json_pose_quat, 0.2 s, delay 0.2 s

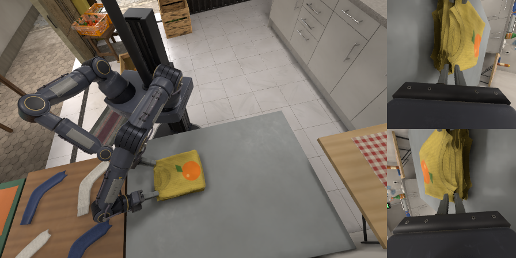R 385 168 73, -19 76 -62, 31 -55 -77, 14. L 518 241 74, -55 56 -62, -31 55 78, 14. Base. Camera 596 575 911, -46 -27 -85, -30 94 -14
{"right": {"position": [0.385, 0.168, 0.073], "rotation": [0.436, -0.880, -0.185, 0.016], "gripper": 0.014}, "left": {"position": [0.518, 0.241, 0.074], "rotation": [0.198, 0.270, -0.858, -0.390], "gripper": 0.014}, "base": [0.000, 0.000, 0.000]}

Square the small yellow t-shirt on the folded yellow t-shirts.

{"right": {"position": [0.392, 0.155, 0.074], "rotation": [0.432, -0.882, -0.187, 0.014]}, "left": {"position": [0.525, 0.228, 0.074], "rotation": [0.197, 0.270, -0.861, -0.383]}}
